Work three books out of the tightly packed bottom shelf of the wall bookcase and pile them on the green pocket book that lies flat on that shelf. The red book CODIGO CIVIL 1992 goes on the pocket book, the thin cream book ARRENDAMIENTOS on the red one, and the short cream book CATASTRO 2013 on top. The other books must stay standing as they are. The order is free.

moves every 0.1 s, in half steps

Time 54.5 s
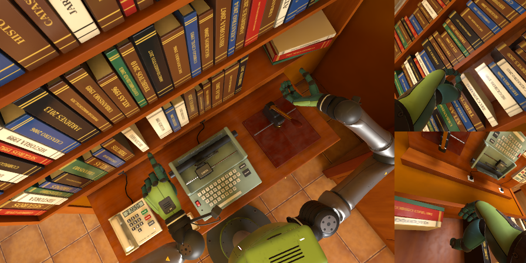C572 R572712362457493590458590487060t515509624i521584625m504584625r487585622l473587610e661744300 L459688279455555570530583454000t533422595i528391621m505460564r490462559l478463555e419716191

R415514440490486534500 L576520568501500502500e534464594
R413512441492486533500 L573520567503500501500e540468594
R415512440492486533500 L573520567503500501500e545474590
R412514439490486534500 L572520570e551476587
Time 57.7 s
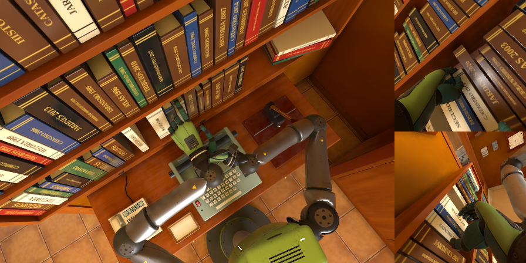C572 R484718315448461576416506446060t515509624i521584625m504584625r487585622l473587610e600752332 L471701324454552572529585457000t533422595i529377615m505460564r490462559l478463555e433715228

L506508493493500499500i500512506
L510504487492500497500i500514507
L516498476490500496500i500517508
L523496467487502495500i499519509e507478491
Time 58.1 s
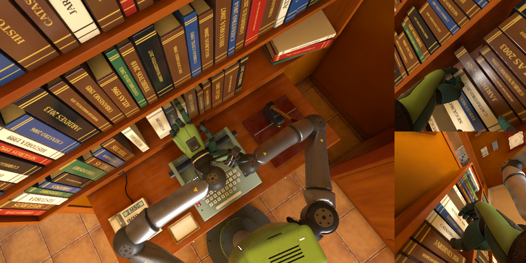C572 R483719315448461576416506446060t515509624i521584625m504584625r487585622l473587610e600752332 L473700320455557569531582453000t533422595i530377615m505460564r490462559l478463555e434714228

L527494461486502493500i499520509e509474490
R499496503 L528496458486500493500i499520508
R491480515 L529500460484500493500i499520508
R483462527 L525502462484500493500i499520507
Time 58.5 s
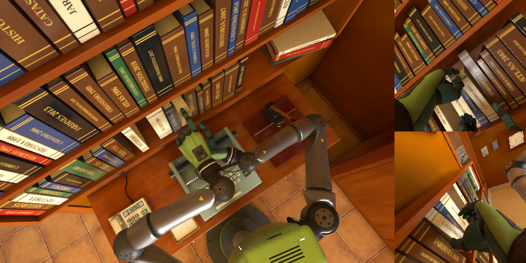C572 R482716317448461576416506446060t515509624i521584625m504584625r487585622l473587610e600751332 L479698311459564565535577446000t533422595i530383618m505460564r490462559l478463555e436709227

R479458532499500503500 L521504468486500493500i498521507
R479460534 L516506476487500495500i498522507
R479466532500500500500 L509510490i497523506
R482474529 Li497523506
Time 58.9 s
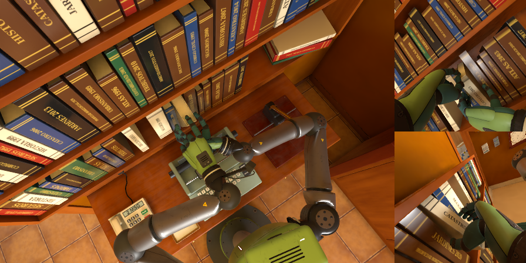C572 R478707324449461576416505446060t515509624i521584625m504584625r487585622l473587610e598746332 L482697307461568562537574443000t533422595i529389621m505460564r490462559l478463555e437707226

R490486517 L499512503
R497496508 Li497521505
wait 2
Li498520505
hold
R497502503
hold
R497502503 Li498519505
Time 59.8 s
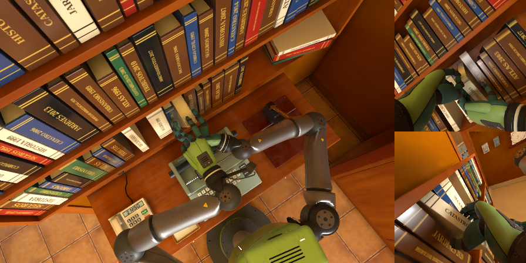C572 R477706326449461576416505446060t515509624i520584625m504584625r487585622l473587610e597745332 L483697306460567563537574444000t533422595i529391622m505460564r490462559l478463555e437707226

Ri501501500
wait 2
Rt500507500i501495500m500494500r500494500l500496500 Li498519504
Rt500513500i500489500m500489500r500489500l500490500
Rt500513500i500488500m500488500r500488500l500490499 Li498518504
Rt500510500i500488500m500488500r500488500l500491499
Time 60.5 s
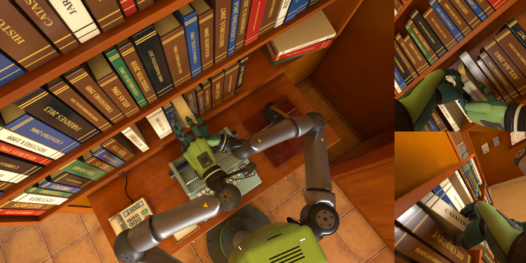C572 R477706326448461576416505446040t515520624i521576625m504574625r487575622l473578610e597745332 L483697306460567563537574444000t533422595i529391622m505460564r490462559l478463555e437707226

Rt500509500i500488500m500489500r500489500l500490500
Rt501500500i500499500m500501500r500497500l500495500
Rt502511497i500497498m500500498r500499499 Li498517504
Rt503524493i500492497m500497497r500501499 Li498517504
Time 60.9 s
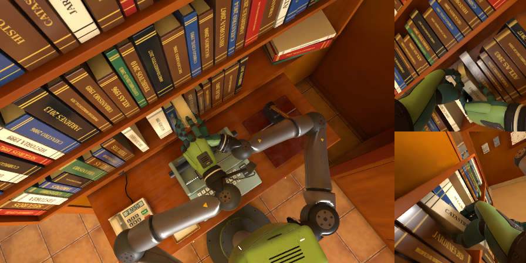C572 R477706326449461576416505446033t515522624i521570625m504570625r487569622l473570609e597745332 L483697306460567562537574444000t533422595i529391622m505460564r490462559l478463555e437707226

Rt503527492i500488497m500494498r500497499
Rt502522494i500490498m500495499r501495499
Rt502524492i500488497m501494498 L498500501i499516504
L505476491e510478494
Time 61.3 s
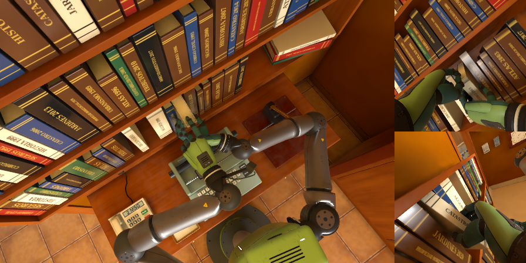C572 R477706326449461576416505446031t515524624i521570625m504570625r488569622l473570609e597745332 L483696306460568562537574443000t533422595i528393622m505460564r490462559l478463555e437706226

R499498498494500496500t502528491i500484496m500490498l500496500 L500464474496500500500e505476481
R503494492485500491500 L483468453501500502500i500503501e485488463
R507490484478502488500 L465478436505500502500i501492498e468502448
R510488481477502486500 L457486427506500504500i501489498e457512438
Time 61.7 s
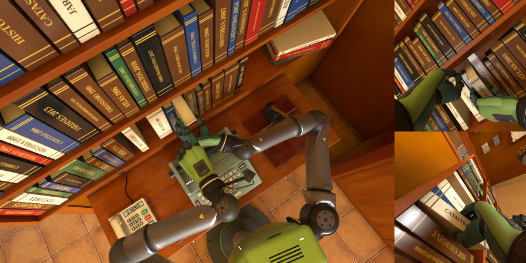C572 R477706325447472580416505446030t516524624i521569625m504569625r488568622l473568609e598739332 L479690297460567562536574444000t533422595i528403625m505460564r490462559l478463555e434704219

R512490482477502486500 L454492424507500506500i501489497e455518432
R511488485477502486500 L451494423509500505500i500492497e457522427
R510490483477502486500 L451494423509500505500i500495498e458526424
R508494484477502486500 L454494424507500506500e464530422
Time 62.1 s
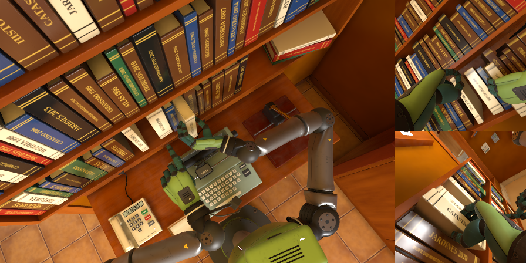C572 R479705322446493584416506446030t517524624i521569625m503568625r488568621l473567609e598730330 L469688280457561567533579449000t533422595i529391622m505460564r490462559l478463555e425709203

R508496488480500489500t498529490m501492497 L463496442506500504500
R504496494 L482498473
hold
R501498502
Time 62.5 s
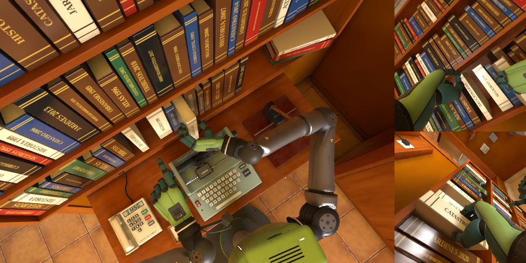C572 R480705320446502584416505446030t517524624i521569625m504568625r488568621l473567609e598726329 L464688273456558568531581451000t533422595i529390621m505460564r490462559l478463555e421712195

hold
R500500500t498515496i499493498m500496499r500498500
Rt501500500i500500501m500499500r500499500l500499500
Rt500499500i500501500m500501500r500501500l500501500
Rt500499500i500502500m500502500r500502500l500502500
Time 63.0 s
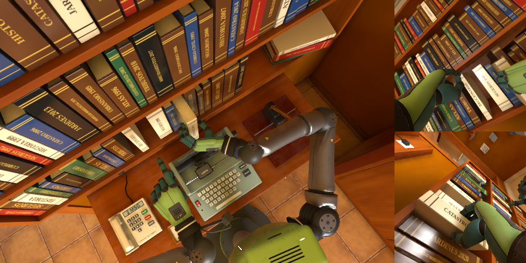C572 R480705320446502584416505446033t518521624i521570626m504569625r488568622l473567609e598726329 L464688273456559568532581451000t533422595i529390621m505460564r490462559l478463555e421712195

Rt499499500m500502500r500503500l500503500
Rt499498500i500503500m500503500r500503500l500504500
Rt499493500i500508500m500508500r500508500l500511500
Rt498495500m500508500
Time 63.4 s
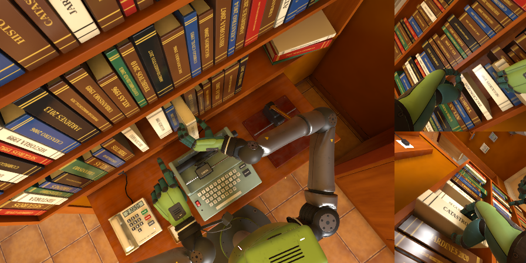C572 R480705320446502584416505446041t517519624i521575626m504574625r488573622l473573609e598726329 L464688273456559568532581451000t533422595i529390621m505460564r490462559l478463555e421712195

Ri500503500m500505500
Rm500501500
R496498506m500499500
R490492517501500502500
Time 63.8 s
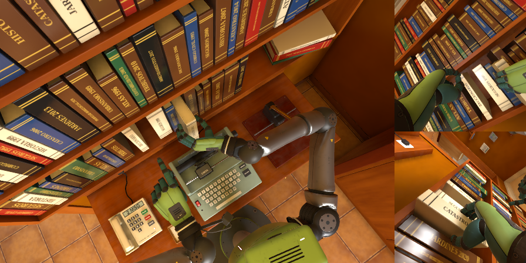C572 R480705321446502584416505446048t515516624i521578625m504579625r488578622l473580609e598726329 L464688273456559568532581451000t533422595i529390621m505460564r490462559l478463555e421712195

R484490524503500501500e496496500
R483488527503500501500e495494498
R487488521503500501500
hold
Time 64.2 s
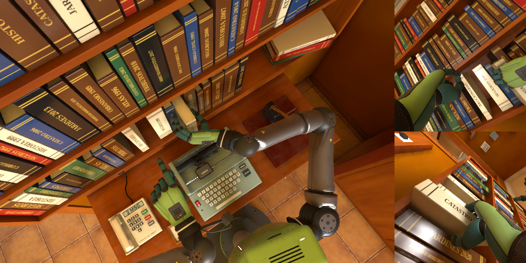C572 R477703326446501584416505446048t515515624i521578625m504578625r488578622l473580609e597726329 L464688273456559568532581451000t533422595i529390621m505460564r490462559l478463555e421712195

hold
R500500500501500502500
hold
hold
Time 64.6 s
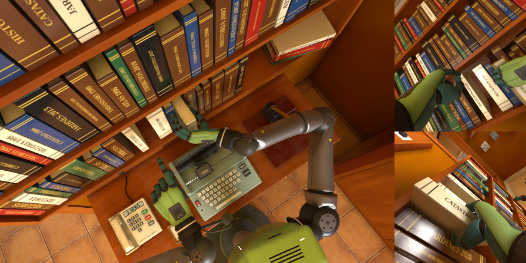C572 R477702326446500584416505446048t515515624i521578625m504578625r488578622l473580609e597726329 L464688273456559568532581451000t533422595i529390621m505460564r490462559l478463555e421712195

Rt500506500i500494500m500494500r500494500l500494500
Rt500511500i500489500m500489500r500489500l500489500
Rt500512500i500488500m500488500r500488500l500488500
Ri500498500m500496500r500494500l500495500
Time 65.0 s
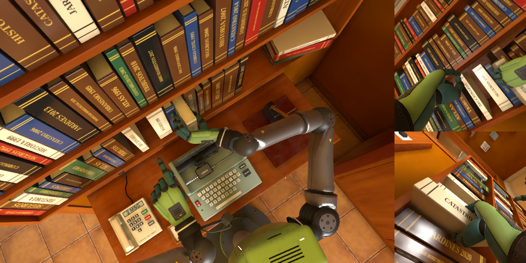C572 R477702326446500584416505446032t515522625i521570626m504569626r488568622l473568609e597726329 L464688273456559568532581451000t533422595i529390621m505460564r490462559l478463555e421712195

Rt500506498i500497499m500501499r500498499
Rt501519494i499492497m500499498r500498499 L500500500
Rt502528490i499485495m500494497r500495498
Rr500495499
R504492494494500496500t503528491i500483496m501491498l500498500
